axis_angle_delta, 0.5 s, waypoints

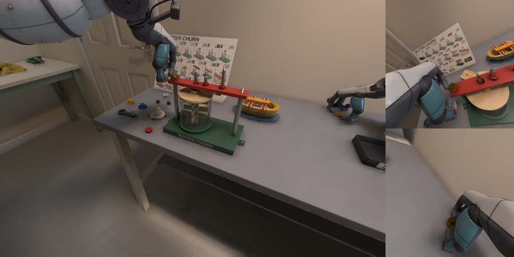R 1065 -268 0, 0 0 -100, 86 50 0, 24, tips 24 27 133, 25 89 135, 9 54 93. L 679 348 189, 1 0 -100, -96 -26 -1, 15, tips 24 -33 133, 26 -83 135, 9 -54 92. Base. Camera 259 40 373, 71 36 -61, 45 -89 0

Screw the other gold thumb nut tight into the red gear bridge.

right position: 0.1 -0.1 -0.3; rotation: -0.57 0.80 -0.21 0.3; gripper: 2.5; thumb: 0.0 0.0 0.0; index: 0.0 0.1 0.1; middle: 0.0 -0.1 0.0
left position: 2.6 -0.3 -0.1; rotation: 0.22 0.92 -0.33 0.3; gripper: 1.5; thumb: 0.0 0.0 0.0; index: 0.0 0.1 -0.1; middle: 0.0 0.0 -0.1
base: 0.0 0.0 -0.1
